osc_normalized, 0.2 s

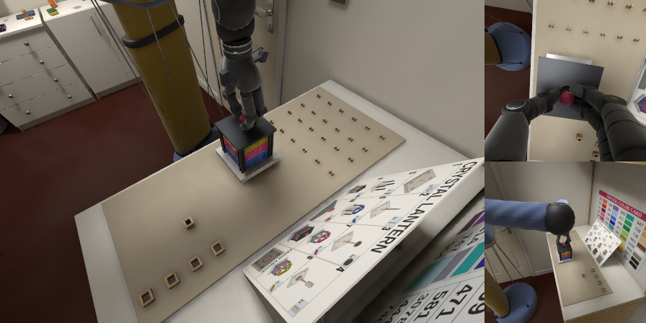R 648 -317 1056, -1 0 -100, 97 -24 0, 15, tips 0 -19 177, 15 17 178, -15 18 178. Base. Camera 952 -676 1472, -41 45 -79, 80 60 -7

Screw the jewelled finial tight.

[-0.006, -0.002, 0.000, 0.001, 0.005, 0.019, 0.81, 0.000, -0.058, 0.019, 0.000, 0.038, 0.013, 0.000, 0.038, 0.013, 0.000, 0.000, 0.000]
